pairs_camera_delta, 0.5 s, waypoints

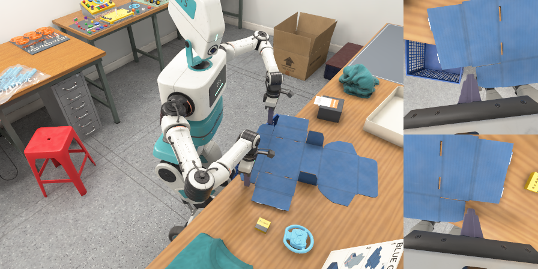R 196 209 1304, 6 74 67, -38 64 -67, 0. L 362 -73 1602, 6 74 67, -38 64 -67, 0. Base. Camera 1058, -6 -74 -67

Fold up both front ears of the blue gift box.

R: position x=+3 y=-4 z=+12 rotation rx=+0.1 ry=+0.0 rz=+0.0 | L: position x=-7 y=+10 z=-3 rotation rx=+0.0 ry=+0.0 rz=+0.0 grip=+1 | base forward=+0 left=+0 turn_left=+0.0
